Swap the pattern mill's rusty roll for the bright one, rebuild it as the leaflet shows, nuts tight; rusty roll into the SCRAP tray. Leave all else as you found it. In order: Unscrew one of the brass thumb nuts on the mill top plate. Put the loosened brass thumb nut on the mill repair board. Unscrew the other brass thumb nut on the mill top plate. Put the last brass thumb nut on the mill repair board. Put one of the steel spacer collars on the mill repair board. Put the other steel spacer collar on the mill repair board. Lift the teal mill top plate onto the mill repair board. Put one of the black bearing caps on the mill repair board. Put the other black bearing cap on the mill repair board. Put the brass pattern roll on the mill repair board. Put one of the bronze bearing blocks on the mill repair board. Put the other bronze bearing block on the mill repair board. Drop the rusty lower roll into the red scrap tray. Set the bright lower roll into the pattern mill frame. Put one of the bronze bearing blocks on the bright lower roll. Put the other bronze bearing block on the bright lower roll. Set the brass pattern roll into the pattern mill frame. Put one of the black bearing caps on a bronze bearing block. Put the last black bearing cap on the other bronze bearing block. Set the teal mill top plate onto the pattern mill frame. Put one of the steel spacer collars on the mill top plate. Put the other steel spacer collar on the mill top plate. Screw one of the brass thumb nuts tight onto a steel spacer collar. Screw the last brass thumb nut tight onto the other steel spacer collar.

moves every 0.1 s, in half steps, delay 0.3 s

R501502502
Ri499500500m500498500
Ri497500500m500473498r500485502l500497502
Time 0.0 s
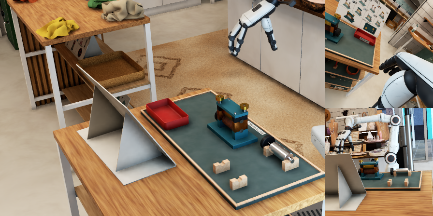C527 R574707761501600501401501486136t521485675i530648677m506649678r482650673l460647646e673652693

Ri494500500m501437479r501441491l502469509
Ri493500499m502424446r502417458l509424494
Rm503447440r503432425l510415454
Rm502479459r502471436l506448436
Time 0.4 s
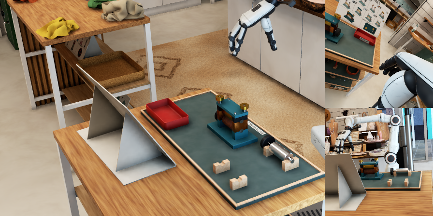C527 R574707761501600501401501486133t521485675i528648677m506630677r482638674l460644648e673652693

Rm501496485r501495468l501487452
Rm500499491r501500493l500502483
Ri500501500r501500497l501502492
R487498489500496500500t500506501i500496500
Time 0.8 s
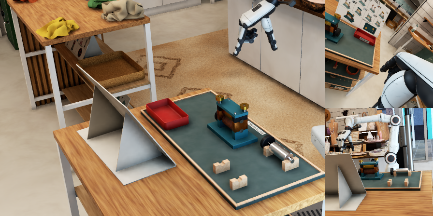C527 R574707761501600501401501486097t521484675i522643678m509562613r485557598l470553598e673652693

R466488468500492500500t500511501i500490500
R447480446500486500500t500514501i500488500
R438476428498484501500t500513500i500489500
R437474418499482503500t500512500i500488500
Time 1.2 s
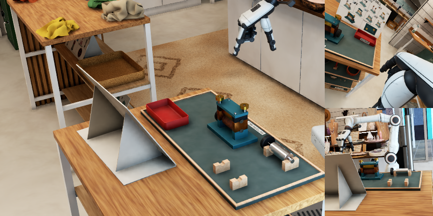C527 R572706759501600501401501484091t521488676i522640678m509561606r486557594l470555585e673652694

R443474412499482503500t500512500i500489500
R453474405497482504500t500513500i500489500
R461474399497480504500t500512500i500488494
R471478409496482502500t500509498i499488488
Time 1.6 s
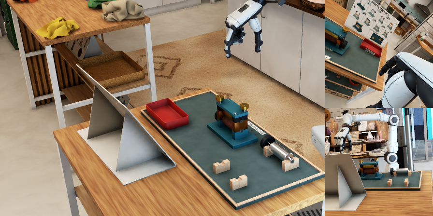C527 R558700743502600502404502472066t522505677i522623678m509561606r486557594l470555585e673651699

R480484427496486502500t500509493i501489481
R490490455t500510485i502490485
R498496483t501508485i502496492
Rt500503492i501497498
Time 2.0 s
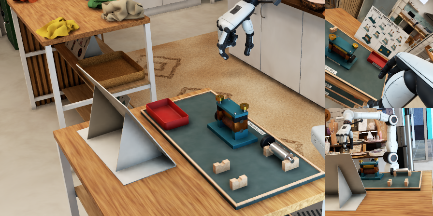C527 R550695722501600502409502459042t522520675i521606668m509561606r486557594l470555585e672650703

R504502503496500502500t501505492i500497499
Rt501504494
hold
Rt500502499i500499500
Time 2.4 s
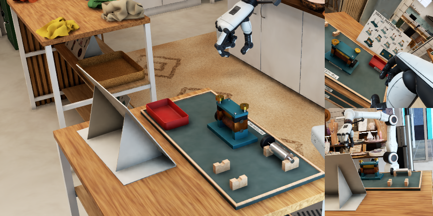C527 R549694718501600501409501457029t522530660i524599657m509561606r486557594l470555585e672650704

R500502500t500502500
R494502485t500503500
R486506464t501502500
R477510442
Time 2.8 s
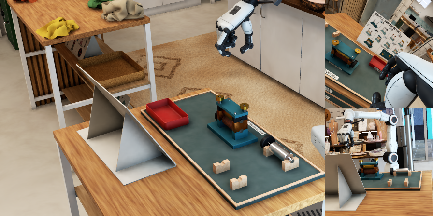C527 R549694718500600500410500457023t523534655i524597656m509561606r486557594l470555585e673650704

R470514425
R467516418
R466516416
R466516416
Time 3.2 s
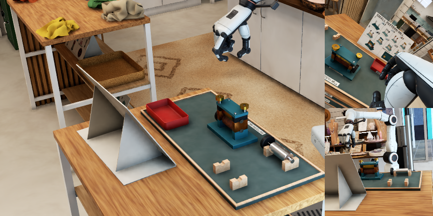C527 R545696709501600500410501457021t524536655i524597656m509561606r486557594l470555585e672650705

R466516416
R467518418497498504500
R467520418
R473524435
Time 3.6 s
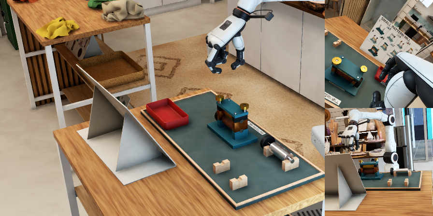C527 R537699690501600501410501457021t524536655i524597656m509561606r486557594l470555585e668650708

R482528457
R492522480
hold
R502502504498500501500
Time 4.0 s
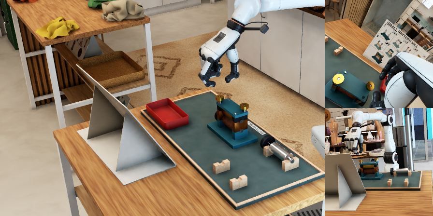C527 R530703674500600501410501456021t524537655i524597656m509561606r486557594l470555585e660650708

hold
hold
R498518510
R494538519
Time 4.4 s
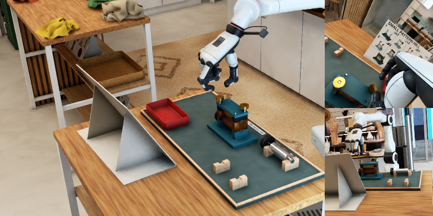C527 R529705672500600500410500456021t524537655i524597656m509561606r486557594l470555585e659650708

R491550525
R491550527
R506534524
R527516522
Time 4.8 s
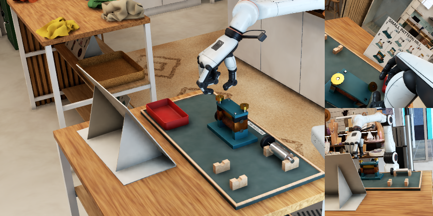C527 R528711674500600500410500456021t524537655i524597656m509561606r486557594l470555585e659650708

R531502500
R519498472
R516502458
R529504456499500498500
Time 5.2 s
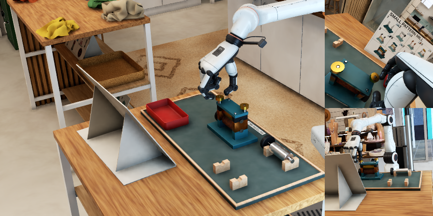C527 R531717678500600500410500456021t524537655i524597656m509561606r486557594l470555585e661650708

R506502459i501495499
R459500465i501493498
R448502491i501498499
R473502525i499500500
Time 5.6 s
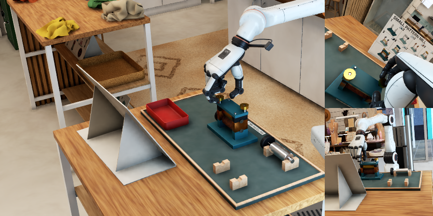C527 R534716670500600500410500457023t524537655i523599657m509561606r486557594l470555585e664650708

R484498547i500501501
R475500551t496504499
R499502546t495507499
R544502541t497507499
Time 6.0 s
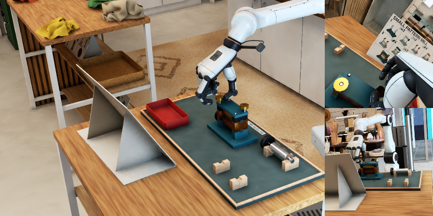C527 R527716669501600500410501457025t528533656i524596656m509561606r486557594l470555585e656650707

R554498513t500502500
R533498476t501499500
R519502459
R527504457i501497499
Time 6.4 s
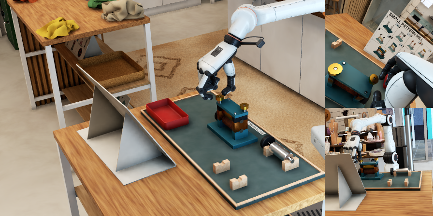C527 R530716678500600499410500457019t522539655i524596657m509561606r486557594l470555585e659650708

R506504459i501495498
R461502464i501494498
R448502491i500498499
R472502528
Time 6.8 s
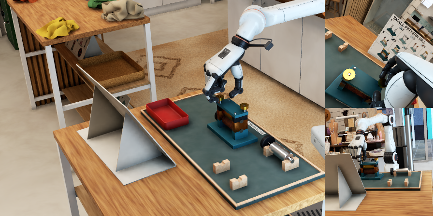C527 R534716670500600500410500457022t523537655i524599658m509561606r486557594l470555585e664650708

R482498548i500501501
R474502550i500501500
R498502544t496507498
R545502540t498507498
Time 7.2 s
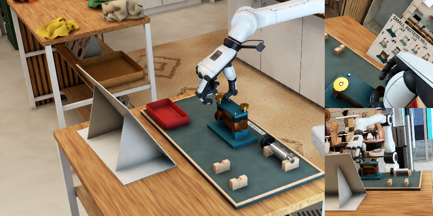C527 R527716670501600500410501457025t527532656i524596656m509561606r486557594l470555585e656650707

R557498513t500502499
R534498478t501499500
R519502459t501498501
R527504457
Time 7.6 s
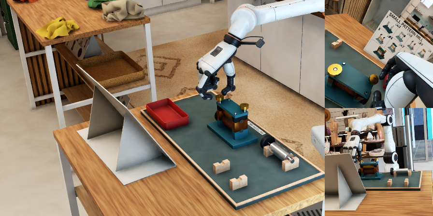C527 R530716678500600499410500457019t523538654i524597656m509561606r486557594l470555585e659650708

R504504460i501494499
R459502465i501493499
R450502490i500498500
R473502525
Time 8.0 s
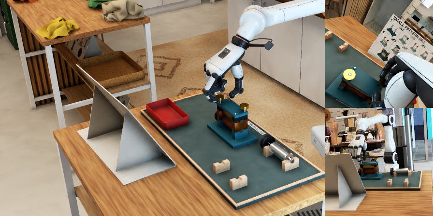C527 R534716670500600500410500457022t524537655i524600657m509561606r486557594l470555585e664650708

R482498548i500501500
R474500550t496504499
R493502526t496507498
R530502498t498507498
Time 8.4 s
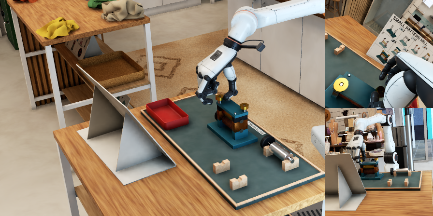C527 R527716669501600500410501457025t527532656i524595656m509561606r486557594l470555585e656650707

R540500486t499505499
R521500493t500502500
Rt501499500
Rt501497500
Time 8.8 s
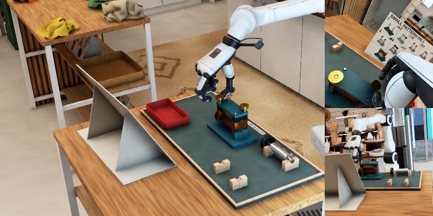C527 R528716673500600499410500457019t523538654i524596656m509561606r486557594l470555585e657650707

hold
hold
R504500503
R505500504
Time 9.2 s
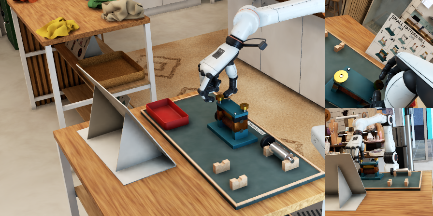C527 R529716672500600500410500457020t523537654i524596656m509561606r486557594l470555585e659650708

hold
hold
R493502522
R490500537
R508500537
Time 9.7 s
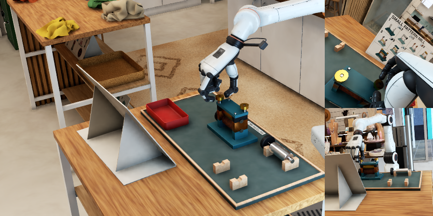C527 R530716672500600500410500457021t523537654i524596656m509561606r486557594l470555585e660650708

R529500521
R528500490
R517502467
R520504456t500500501i500499500
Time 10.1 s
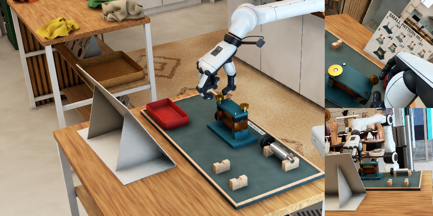C527 R529716678500600500410500457021t523537654i524596656m509561606r486557594l470555585e660650708

R526504455i501495499
R494502458i501492498
R452502468i501492498
R454504502i500498500
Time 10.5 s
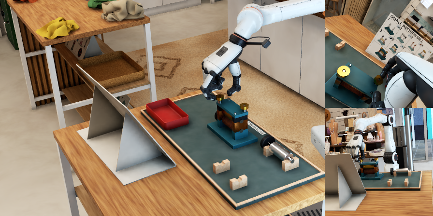C527 R533716673500600499409500457024t523537654i523603658m509561606r486557594l470555585e664650708

R477502534i500501500
R480498549
R477502546t497504499
R512502541t498505498
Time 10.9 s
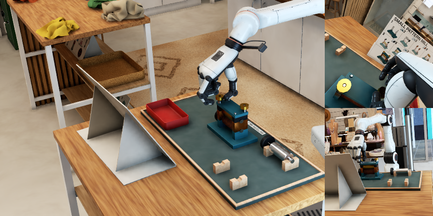C527 R528716667501600500410501457022t526535655i524595656m509561606r486557594l470555585e656650707

R553502533
R552498505t500501500
R527500470t501499500
R522504455
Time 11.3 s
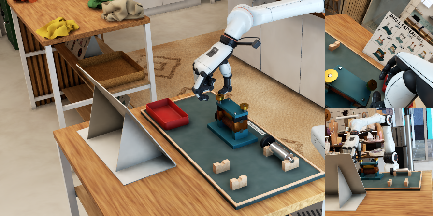C527 R526716676501600499410500457021t523537655i524597656m509561606r486557594l470555585e656650707

R526504455i501495499
R493504461i501492498
R452502468i501492498
R453502500i500498500
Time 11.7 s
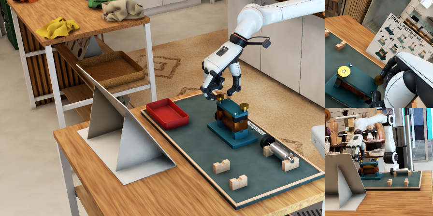C527 R533715673500600499410499457024t524537654i523603657m509561606r486557594l470555585e664650708

R476502533i500501500
R481498550
R478502550t496504500i500501500
R513502543t497506499
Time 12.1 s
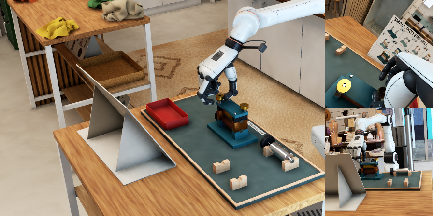C527 R528716667501600500410501457022t526535654i524595656m509561606r486557594l470555585e656650707

R554502531
R553498502t501500500
R527500470t501499500
R520502456
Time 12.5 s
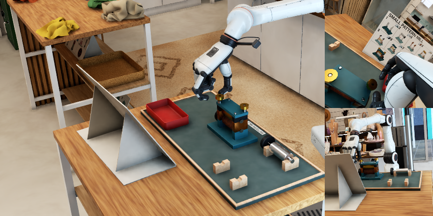C527 R526716677501600499410500457021t523537655i524596656m509561606r486557594l470555585e657650707

R524504456i501494499
R495502460i501492498
R455502469i501492498
R454502502i500498499
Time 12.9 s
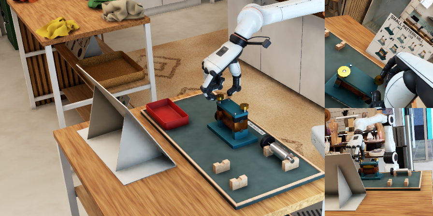C527 R533715673500600499410499457023t524537654i523603658m509561606r486557594l470555585e664650708

R476502533i500501500
R480498549
R478502550t496504499
R513502543t496506499
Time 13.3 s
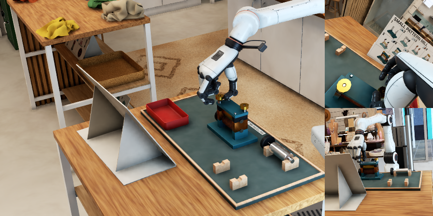C527 R528716667501600500410501457021t526535655i524595656m509561606r486557594l470555585e656650707

R555502532
R553498502t500500501
R527500470t501499500
R520502456i500499500
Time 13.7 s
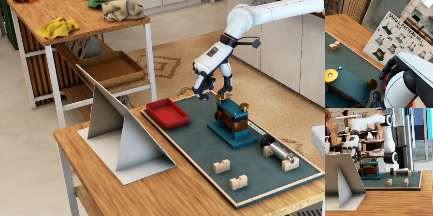C527 R526716677501600499410500457020t523537654i524596656m509561606r486557594l470555585e656650707

R526504459i501495499
R502504486i501492499
R470502511i501491498
R471500517i501494498
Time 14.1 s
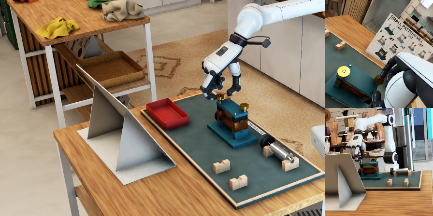C527 R533715673500600499410499457023t523537655i523603658m509561606r486557594l470555585e664650708

R489500510
Ri500501500
Ri499502501
R500500504i499502501
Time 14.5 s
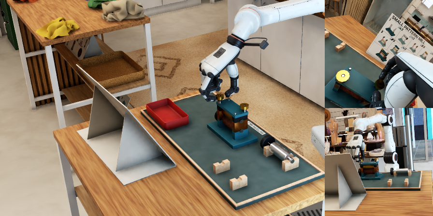C527 R530716672501600500410501457019t524537654i524594656m509561606r486557594l470555585e660650708

R492500520
R489502535i500501500
R507502535
R529500521
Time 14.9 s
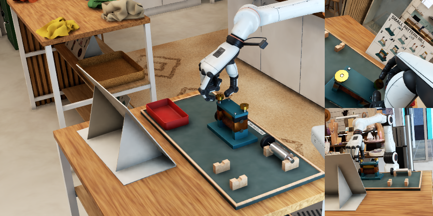C527 R530715673500600500410500457020t524537654i524595657m509561606r486557594l470555585e660650708

R529500492
R518502466
R520502456
R526504455i501495498
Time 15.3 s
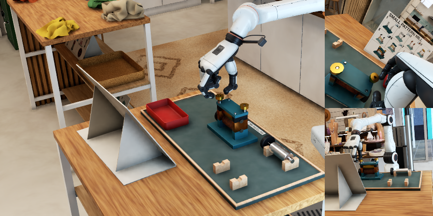C527 R531715678500600499410500457021t524537654i524596657m509561606r486557594l470555585e662650708

R492504459i501492498
R452502468i501492498
R454502502i500498500
R479502533i500501500
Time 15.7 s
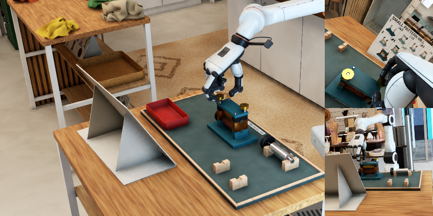C527 R534715671500600500410500457023t524537654i523602658m509561606r486557594l470555585e664650708

R480500549
R477502548
R511502544t497505499
R553502533
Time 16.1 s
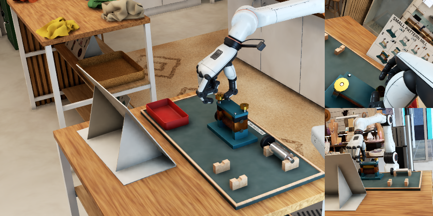C527 R527715669501600500410501457023t527534655i524596656m509561606r486557594l470555585e657650707

R551498503t500501500
R527500470t501499500
R520502456
R526504455i501495499
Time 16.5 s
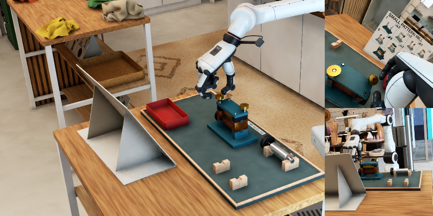C527 R530715678500600499410500457020t523538654i524597656m509561606r486557594l470555585e661650708

R493504461i501492498
R453502470i501492498
R453502500i500498500
R478502532i500501500
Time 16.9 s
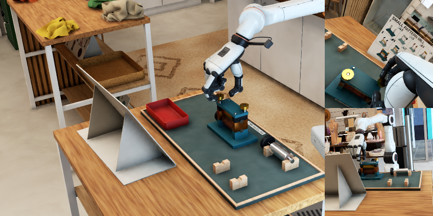C527 R534715671500600500410500457023t524537654i523601657m509561606r486557594l470555585e664650708

R482498548
R477500548t497505499i500501500
R512502541
R555502532
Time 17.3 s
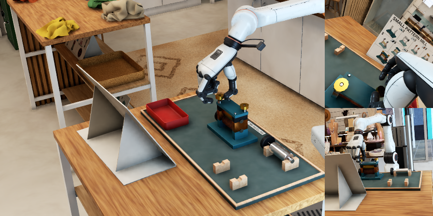C527 R527715669501600500410501457024t526533655i524595656m509561606r486557594l470555585e656650707

R553498502t501500500
R526500471
R520504456t500499500
R524506456i501495499
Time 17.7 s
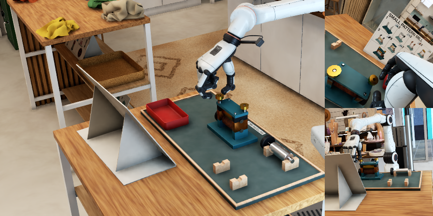C527 R530715678500600499410500457020t523538654i524596656m509561606r486557594l470555585e661650708

R493504461i501492498
R451502471i501494499
R454502502i500499500
R479502533
